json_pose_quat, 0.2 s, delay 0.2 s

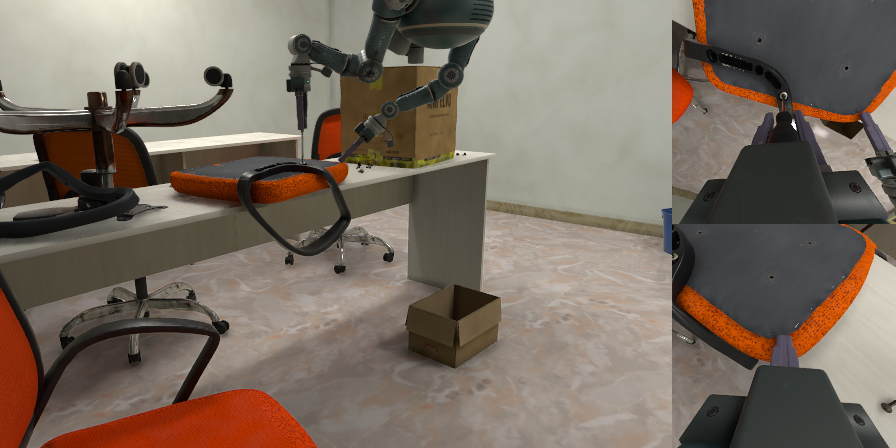R 305 131 832, 46 53 -71, 76 -65 0, 0. L 239 350 962, 0 -1 -100, 61 -79 0, 30. Camera -1031 1351 1075, 72 -64 -25, -67 -74 -1
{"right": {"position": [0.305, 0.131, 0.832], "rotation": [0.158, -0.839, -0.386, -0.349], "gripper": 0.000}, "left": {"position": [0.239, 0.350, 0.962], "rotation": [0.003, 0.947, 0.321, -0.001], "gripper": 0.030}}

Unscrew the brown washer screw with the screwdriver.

{"right": {"position": [0.304, 0.131, 0.822], "rotation": [0.154, -0.843, -0.387, -0.341]}, "left": {"position": [0.242, 0.350, 0.961], "rotation": [0.002, 0.679, 0.734, -0.001], "gripper": 0.000}}
